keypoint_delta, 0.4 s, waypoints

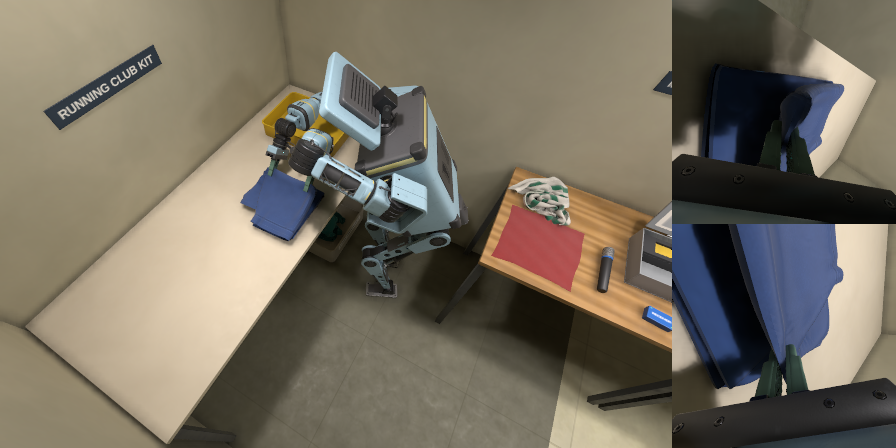R -289 1128 1024, -34 71 -61, -34 -70 -63, 7. L -125 1124 930, -35 70 -62, -34 -71 -61, 8. Base. Camera 1204, 0 83 55, 100 0 0

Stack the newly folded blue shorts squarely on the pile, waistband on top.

R510512517498498497502504503 L510512517501504503498498497 B500500500
